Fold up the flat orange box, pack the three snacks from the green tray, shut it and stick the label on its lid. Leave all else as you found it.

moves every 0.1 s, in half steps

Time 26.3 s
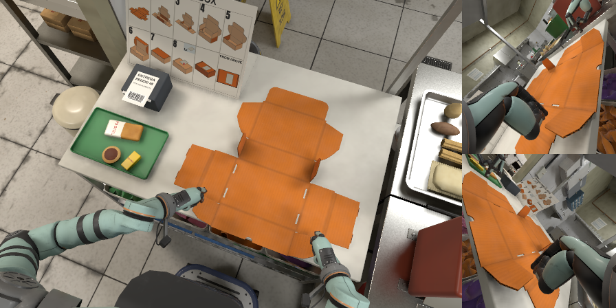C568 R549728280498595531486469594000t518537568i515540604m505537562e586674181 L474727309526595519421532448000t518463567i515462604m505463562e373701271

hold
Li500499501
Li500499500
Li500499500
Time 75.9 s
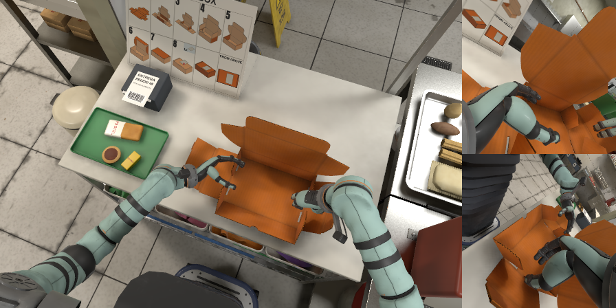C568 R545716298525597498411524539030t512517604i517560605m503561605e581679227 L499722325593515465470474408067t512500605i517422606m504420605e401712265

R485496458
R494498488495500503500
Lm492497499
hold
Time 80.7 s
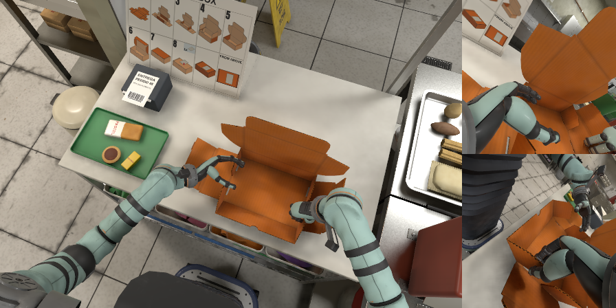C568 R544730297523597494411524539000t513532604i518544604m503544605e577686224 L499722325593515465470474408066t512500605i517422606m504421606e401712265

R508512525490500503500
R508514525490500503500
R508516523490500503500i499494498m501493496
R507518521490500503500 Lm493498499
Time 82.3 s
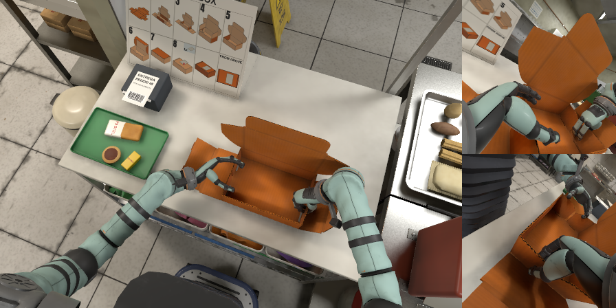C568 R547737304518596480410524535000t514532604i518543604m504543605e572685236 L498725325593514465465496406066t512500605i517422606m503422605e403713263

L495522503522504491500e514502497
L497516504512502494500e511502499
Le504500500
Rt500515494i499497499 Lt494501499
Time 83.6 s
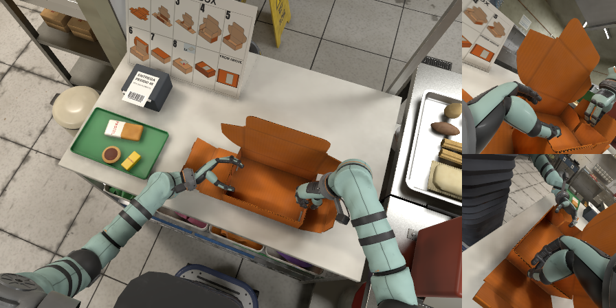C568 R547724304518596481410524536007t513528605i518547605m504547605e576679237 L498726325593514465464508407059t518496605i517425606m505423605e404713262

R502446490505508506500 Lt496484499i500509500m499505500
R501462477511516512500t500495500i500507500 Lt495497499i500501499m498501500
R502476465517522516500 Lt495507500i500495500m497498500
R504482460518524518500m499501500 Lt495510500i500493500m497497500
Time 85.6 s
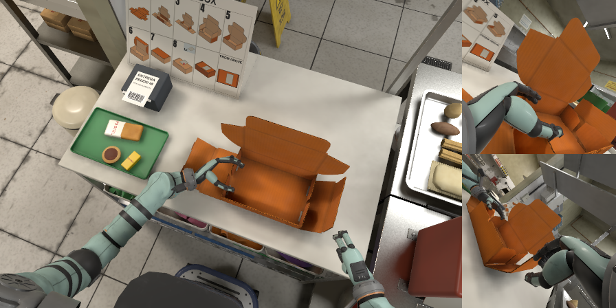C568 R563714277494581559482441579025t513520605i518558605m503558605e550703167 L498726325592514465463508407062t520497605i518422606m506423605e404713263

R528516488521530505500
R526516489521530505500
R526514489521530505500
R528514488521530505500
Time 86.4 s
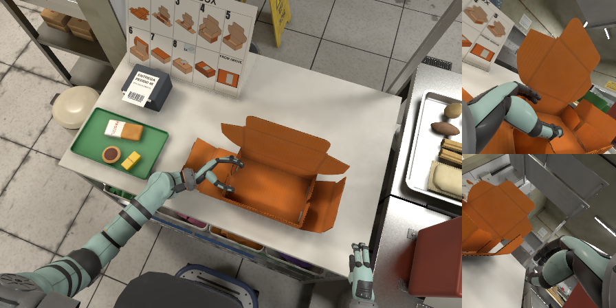C568 R572719273512564576510423563025t513520605i518558605m503558605e526709166 L498726325593514465463508407062t520497605i518422606m506423605e404713263

hold
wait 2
R498498505
hold
hold
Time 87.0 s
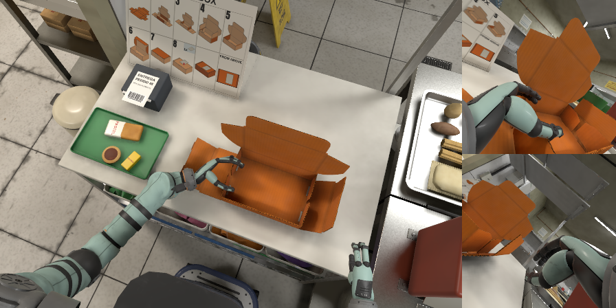C568 R572719273512564576510423563025t513520605i518558605m503558605e526709166 L498726325593514465463508407062t520497605i518422606m506423605e404713263

hold
R513516534503500501500t500495500i500506500m500505500
R525534566504498500500t500489500i500511500m500511500e536520556
R527540578504498498500t500485500i500516500m500515500e538520568
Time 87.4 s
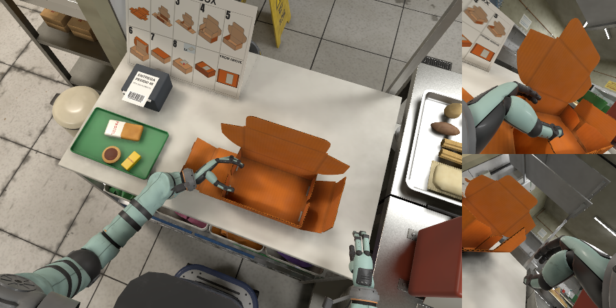C568 R575722280511563577509422562035t513516605i518563605m503563605e529711172 L498726325593514465464508407063t520497605i518422606m506422605e404713263

R525538573502498499500t500484500i500515500m500515500e514520578
R497526551502494499500
R468510530500486500500
R457498520500482500500
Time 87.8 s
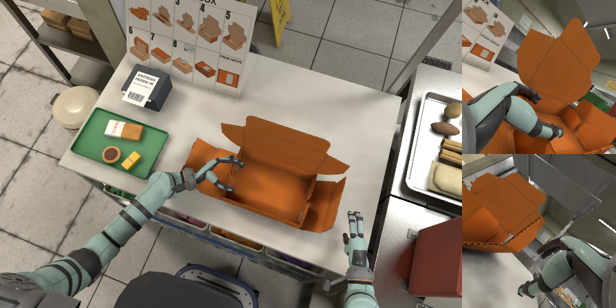C568 R573728292505561579504421561065t513500605i518578605m503578605e531714184 L498727325593514465464508407062t520498605i518422606m506423605e404713262

R460492519500480500500
R463484519498476501500
R463478519498474501500
R463474519500470500500
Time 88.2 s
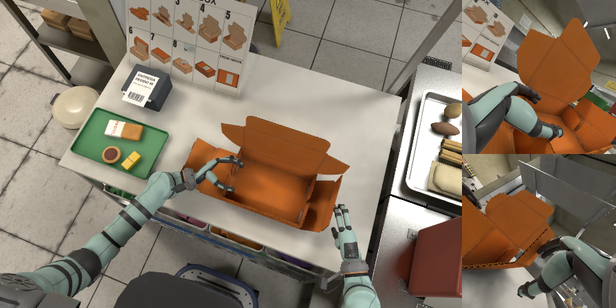C568 R565726295493561579495421561065t513500605i518578605m503578605e536713184 L498727325593514465463508407063t520498605i518422606m506423605e404713263

R465474520502468499500
R466480522504466503500
R466488522506464503500
R469492523505464502500
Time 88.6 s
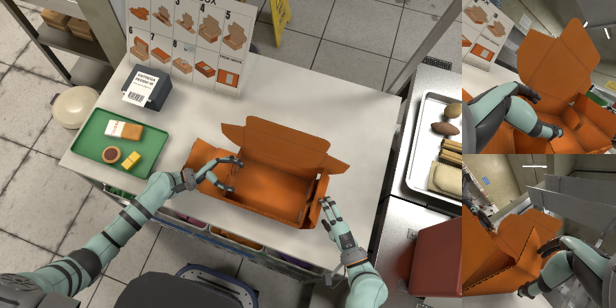C568 R556721300470558576479419554065t513500605i517578605m503578605e544712189 L498727325593514465464508407063t520498605i518422606m506423605e404713263

R472494524505464502500
R474498523503462501500
R477500521500462500500
R481502524498462501500
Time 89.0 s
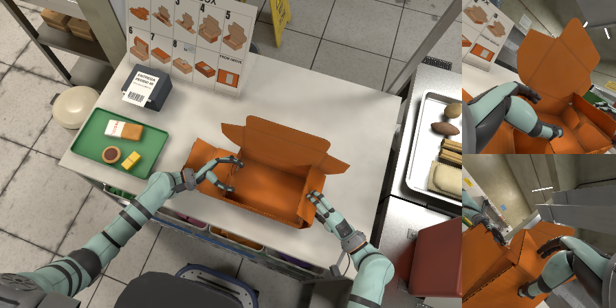C568 R550721304450557565465418545066t513500605i518578605m503578605e552710200 L498727325593514465464508407063t520498605i518422606m506423605e404713263

R486502525498462501500
R492502527499462498500t500501500i500501501
R494502528498464496500
R491500521492470489500
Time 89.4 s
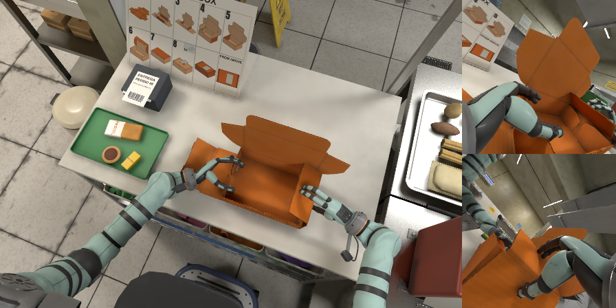C568 R548722308435558548453419534067t513499605i518579606m503578605e560704215 L498727325593514465464508407063t520498605i518422606m506423605e404713263

R488500511485474481500t500504501i500497500m500499500
R488502506485476476500t500507501i500495500m500498500
R489502506484476474500
R487504505482482471500
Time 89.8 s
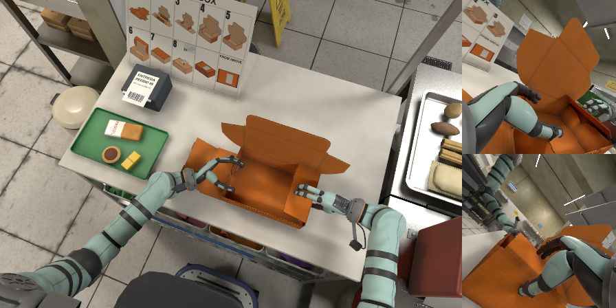C568 R546724309440574529433433533062t513502605i517576606m503577605e566697223 L498727325593514465464508407063t520498605i518422606m506423605e404713263

R485504506483488468500t500505500i500498500m500498500
R485504506485492467500t500504500
R487506505485494467500t500504500i500498500
R487508505485496467500i500498500m500498500
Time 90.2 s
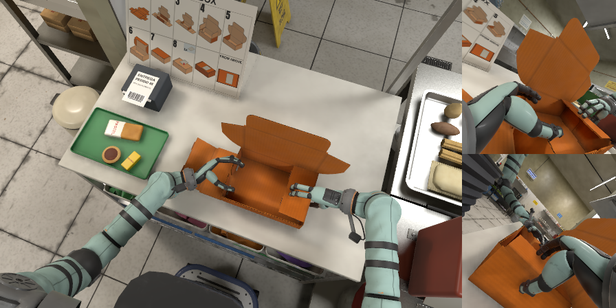C568 R544726309460590517417456535058t513505605i517574606m503575605e570693226 L498727325593514465464508407063t520498605i518422606m506423605e405713263

R487510505486498464500t500505500i500498500
R488510506486500464500t500503500i500499500
R488510506486500469500t500501500i500501500
R491506505493500481500t500499500i500502500
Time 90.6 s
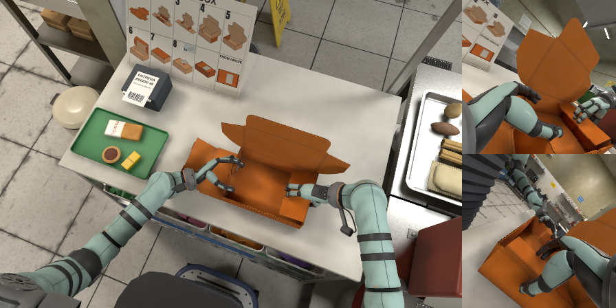C568 R542728310483598507409481538058t513504605i517573606m503574605e572689228 L498727325593514465463508407063t520498605i518422606m506422605e405713263

Rm500501500
hold
Rt500501500i500501500
Rt500500499
R498500501497500499500t500504500i500499500
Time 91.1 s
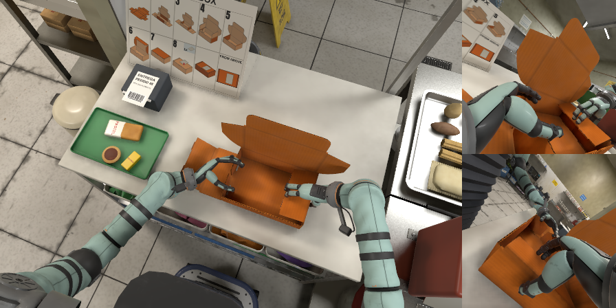C568 R542728310484598507409482538060t513502605i517575606m503575605e572689229 L498727325593514465463508407063t520498605i518422606m506422605e404713263

R499504498496500493500t500507500i500497500m501499500
R503508496496500488500t500508501i500496500m501497500
R504508495494500488500i500496500m500496500
R504508495493500486500t501505500i500496500m500496500
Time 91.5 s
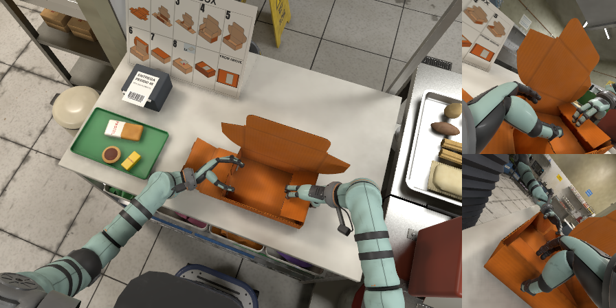C568 R543730309490599504408490538053t512508605i517573606m504574605e573688229 L498727325593514465464508407063t520498605i518422606m506422605e404713263

R502508495494500485500i500496500m500496500
R502506495495500487500t501503500i500496500m500496500
R503504496495500491500t501504500i500495500m500495500
Rt500505500
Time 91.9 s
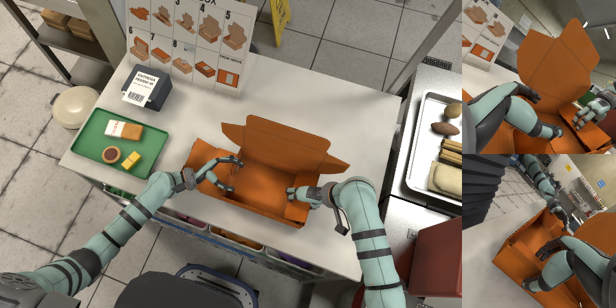C568 R544732308500600500408500539046t513511605i517569606m503570605e574687230 L498727325593514465464508407063t520498605i518422606m506423605e404713262

Rt500505499i500496499m500495499
Rt500505499i500495499
Rt500506499m500495499
Rt500507499i500496500m500495500
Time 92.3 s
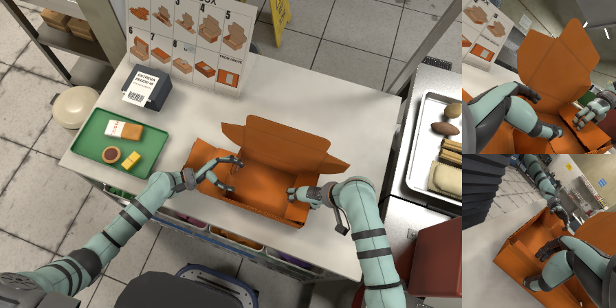C568 R544732308500600500408500539041t513513604i517566605m503567605e574687230 L498727325593514465463508407063t520498605i518422606m506423605e404713263

R499498498t501508499i500495500m500495500
Rt501509499i500495500m500495500
R497498499t501505500i500497500
Rt501502500i501500500m500498500
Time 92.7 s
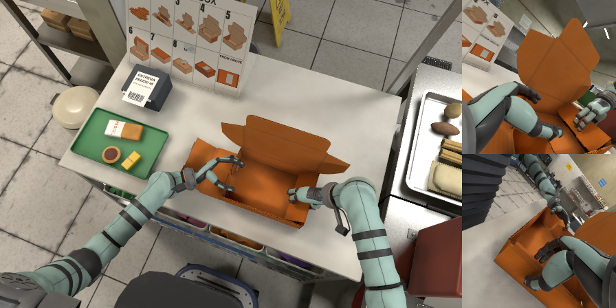C568 R545732307500600500408500539035t512515604i517562605m503563605e574687229 L498727325593514465463508407063t520498605i518422606m506423605e405713263

hold
Rt501502500
R500500500t502510498i500495499m500497499
R504506498t502517497i499491499m500495499
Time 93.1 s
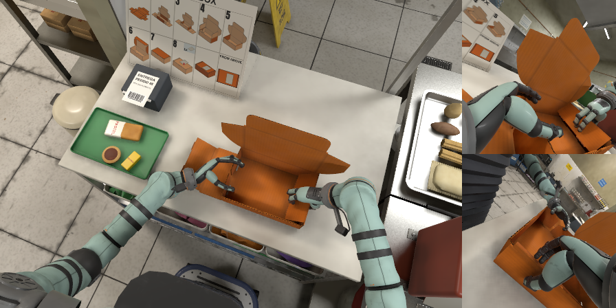C568 R545732307500600500408500539035t512515604i518562605m503563605e574687229 L498727325593514465463508407063t520498605i518422606m506423605e405713263

R505508497t502517497
R507508496t502517496i499490498m500493499
R507510496t502516496i500488497m500493499
R507514496t502515496i500487496m500491498
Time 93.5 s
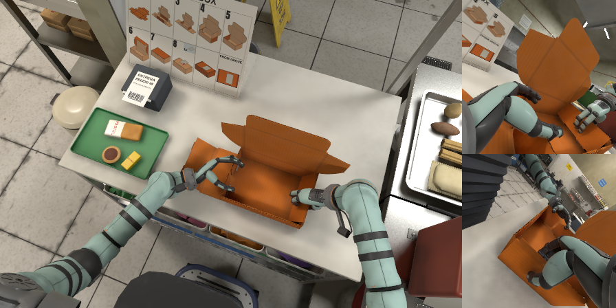C568 R546733307500600500408500538023t512524603i517559605m503560605e574687228 L498727325593514465463508407063t520497605i518422606m506423605e405713263

R507514496t502515496i500486496m501490497
R507514496t502515496i500486496
R505514497t502515496i500486496m501491498
R503516496t502516495i499485496m500491498
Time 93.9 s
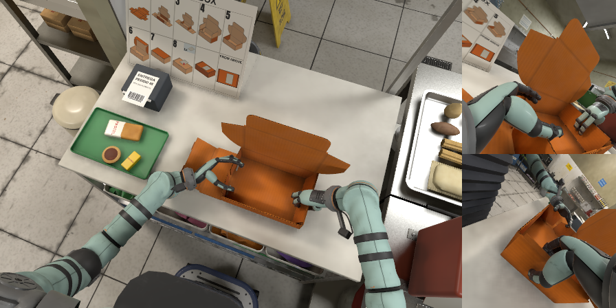C568 R547735306500600500408500539014t513528602i518554604m504555604e574688228 L498727325593514465463508407062t520497605i518422606m506423605e405713263

R503516496t502517494i499485495m500492498
R501516497t503518493i499486495m500492498
R501518497t503519493i499486495m500493498
R499520498
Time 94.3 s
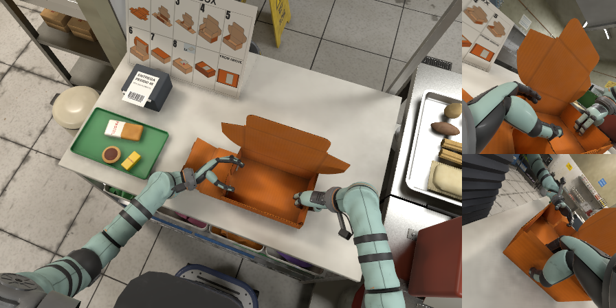C568 R548737306500600500408500539005t513531602i517548603m504550603e573688228 L498727325593514465463508407062t520497605i518422606m506422605e405713263

Rt503520492i500488495m500494498
Rt503522490i500488495
hold
Rt504524488i500487494m501494498
hold
Rt504523489i501487495
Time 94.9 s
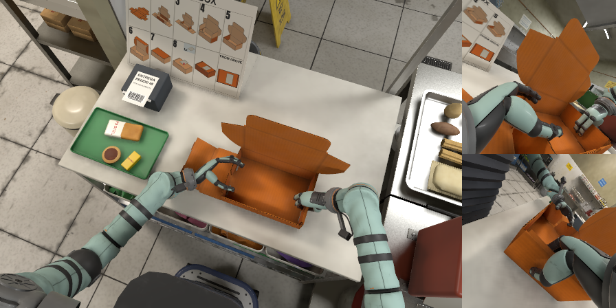C568 R548737306500600500408500539003t513532602i517547603m504548603e573689228 L498727325592514465463508407062t520497605i518422606m506422605e405713263

Rt503518492i500490497m500496499
Rt502515494i499493497m500497499
Rt502513496i498494498m500498500
Rt501511496i499495498
Rt501510497i500496499m500499500
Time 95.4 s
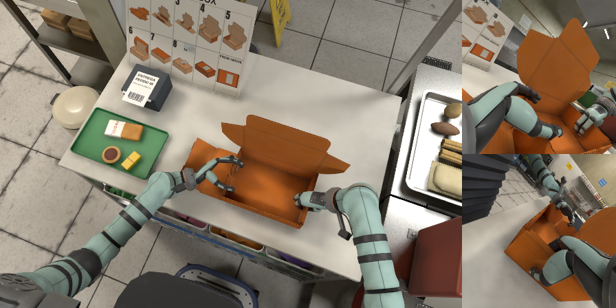C568 R548737306500600500408500539005t513531602i517547603m504549603e573689228 L498727325593514465463508407062t520497605i518422606m506422605e405713263

Rt502509497
Rt502508498i500497500 L498492501t493503500i500499500m498499501
R498510501i499497499 L498464501t493506500i500496500m498496501e473494517
Rt501507498m500499500 L500444500502502499500t495508499i500494499m498494500
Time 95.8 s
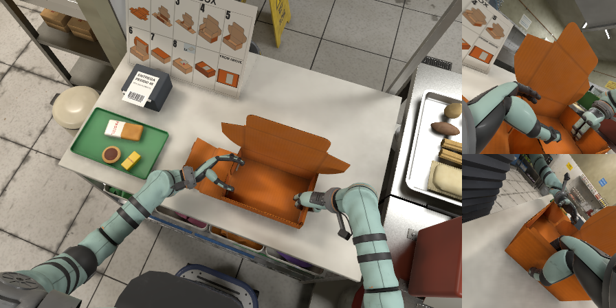C568 R548738306500600500408500539005t513531603i518548604m504549604e573689228 L498724325592515465463508407067t515500605i518420606m504421606e402713264

L502442499505504502500t498507499i500494499m499494499
Ri500497499 L505456497513506504500
Rt501509498i500495499m500497500 L510474497524510508500i500498500m500498500
L512488498530516509500
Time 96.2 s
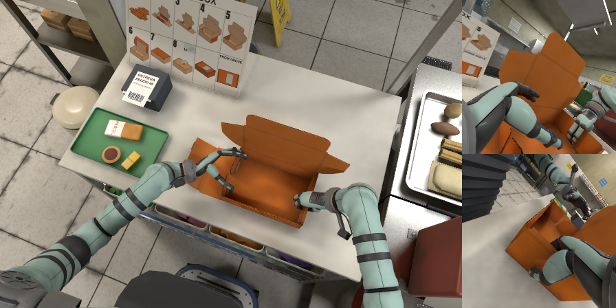C568 R548738306500600500408500539005t513531603i517548604m504549604e573689228 L500715325589524462457518411080t513507604i518414605m503415605e398710270

L513492500531516511500
Rt501509497m500497499 L514492497531516511500
L514492497531516511500
L512492498532514513500
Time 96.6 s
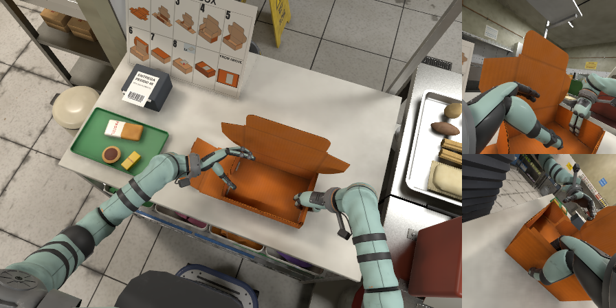C568 R548738306500600500408500539005t513531603i517548604m504549605e573689228 L503714324581541459445533424080t513507604i518414605m503415605e400708276

L512492498532514513500
L514490497531516511500
L514492497531516511500
L514492497532514513500
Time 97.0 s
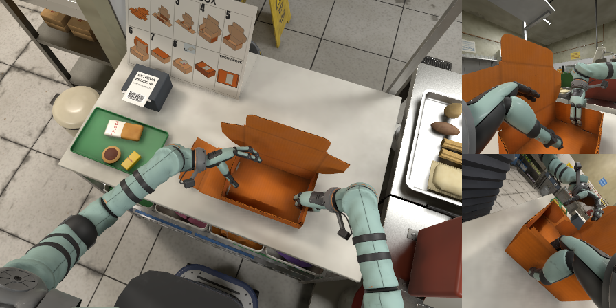C568 R548738306500600500408500539005t513531603i517548604m504549604e573689228 L506713324572558462433544440080t513507604i518414605m503415605e402705281

L514492497532514513500
L513492495531516511500
L513492495531516511500
L515492494532516513500
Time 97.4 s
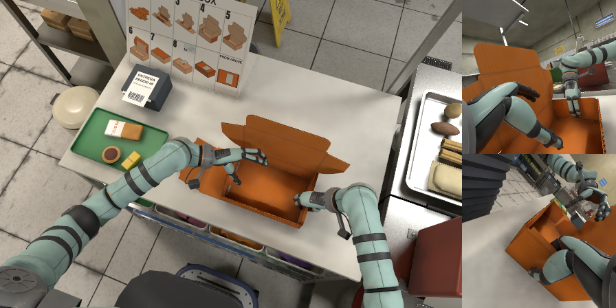C568 R548738306500600500408500539005t513531603i517548604m504549604e573689228 L509713324562572470423550460080t513507604i518414605m503415605e404702287

L514492497532514513500
L514492497531514511500
L515492494531516511500
L515494494531516511500
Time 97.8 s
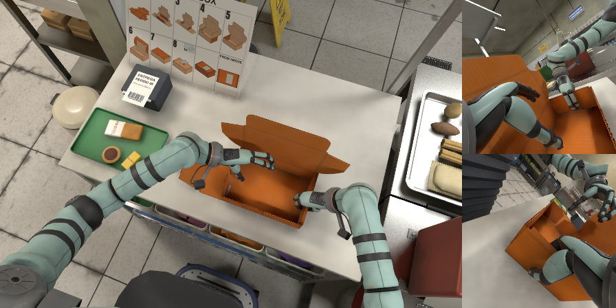C568 R548738306500600500408500539005t513531603i517548604m504549604e573689228 L512712323552583482415549481080t513507604i518414605m503415605e407698292

L513494495529514512500
L513492495532514513500
L512494494532516513500
L511494494523512509500
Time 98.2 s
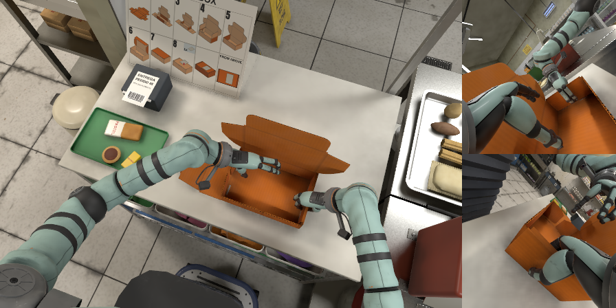C568 R548738306500600500408500539005t513531603i517548604m504549604e573689228 L515712323543590497410543502080t513507604i518414605m503415605e410694296

L505496497511506503500
hold
hold
L497496499
Lt513495502i501494498m500497500
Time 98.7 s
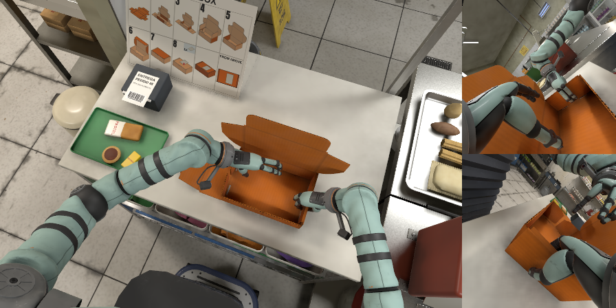C568 R548738306500600500408500539005t513531603i517548604m504549604e573689228 L516711323542591498410542504080t513507604i518414605m503414605e411694297

Lt538470497i502483492m500489498
Lt549445483i504472482m500473493
Lt533428466i504473480m500464484
Lt500432461i503484486m500474486
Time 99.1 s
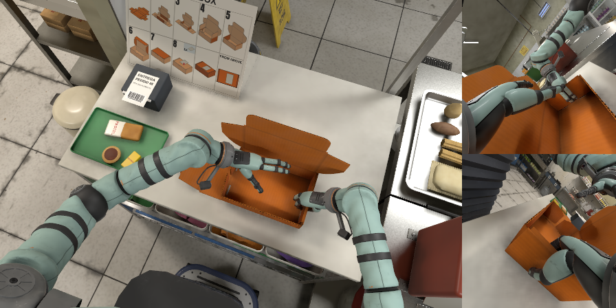C568 R548738306500600500408500539005t513531603i517548604m504549604e573689228 L516711323542591498410542504050t567446583i522385587m503382595e411694297

Lt485456473m500484488
Lt482479488i500497496m500495495
Lt492496500i497506507m500505504
Lt495510507i492532521m500534517
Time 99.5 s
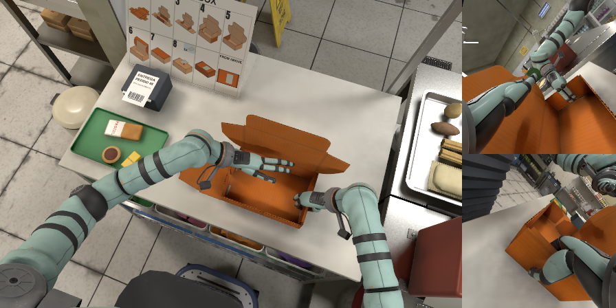C568 R548738306500600500408500539005t513531603i517548604m504549604e573689228 L516711323542591498410542504022t549415565i521385587m503378592e411694297

Lt491523511i492559524m500574505
Lt482533507i496567513m502578473
Lt473538496i499545502m502552458
Lt480526495
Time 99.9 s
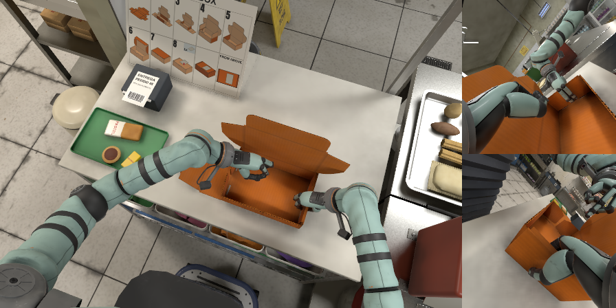C568 R548738306500600500408500539005t513531603i517548604m504549604e573689228 L516711323542591498410542504000t531446573i514450607m505460575e411694297

Lt487516495
Lt494507499
L506498499501500502500t497503499i500503499
L546504501501502511500t498502499i501504499
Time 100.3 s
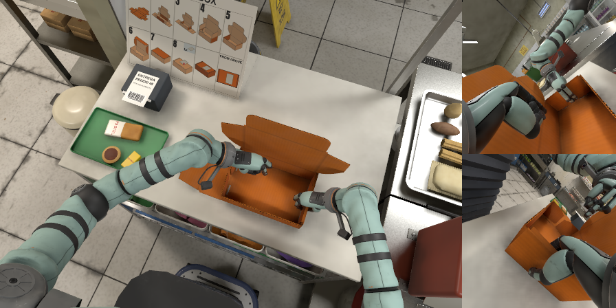C568 R548738306500600500408500539005t513531603i517548604m504549604e573689228 L517712323541591498409541505000t518462569i514457605m505464563e412693297

L587510502501506520500
L606512501502508526500t500500499
L606512501502508526500
L585510494502504517500
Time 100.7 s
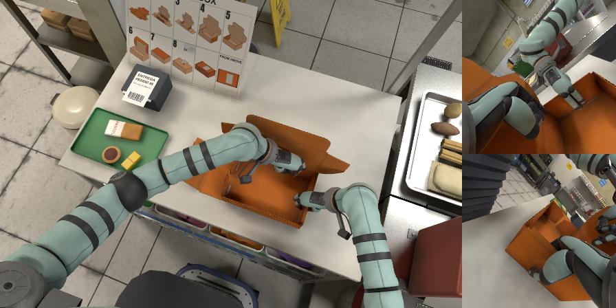C568 R548739306500600500408500539005t513531603i517548604m504549604e573689228 L539715323524597496404525511000t518463568i515459605m505464563e437682301

L564510489504502507500
Rt500508497m500496498 L553512488
L545514488e557468479
L531516491500498500500e540474486
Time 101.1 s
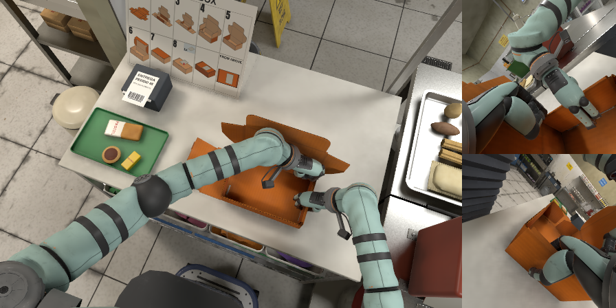C568 R548739306500600500408500539005t513531603i517548604m504549604e573689228 L551719321522597497403523512000t518463568i515459605m505464563e452675297

L515514494e524486490
L504508498e511496494
Le504498498
hold
hold
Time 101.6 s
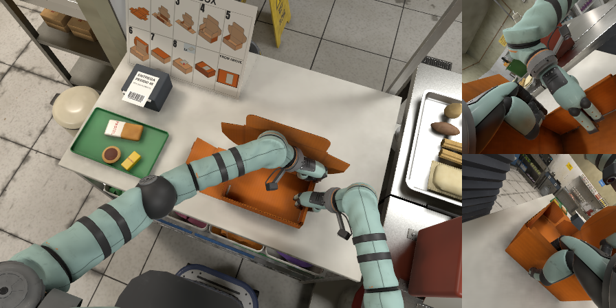C568 R548739306500600500408500539005t513531603i517548604m504549604e573689228 L552721321522597497403522511000t518463568i515459605m505464563e455673296

hold
hold
L495496498
hold
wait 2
